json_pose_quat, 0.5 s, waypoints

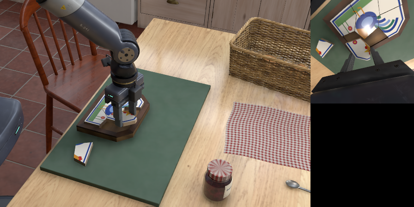R 455 184 77, 1 0 -100, 40 91 1, 51. Base. Camera 681 -682 849, -13 77 -63, 98 19 3
{"arm": {"position": [0.455, 0.184, 0.077], "rotation": [0.007, 0.207, 0.978, 0.003], "gripper": 0.051}, "base": [0.000, 0.000, 0.000]}

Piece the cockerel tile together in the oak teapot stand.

{"arm": {"position": [0.437, 0.180, 0.069], "rotation": [0.002, 0.181, 0.983, 0.003], "gripper": 0.045}}
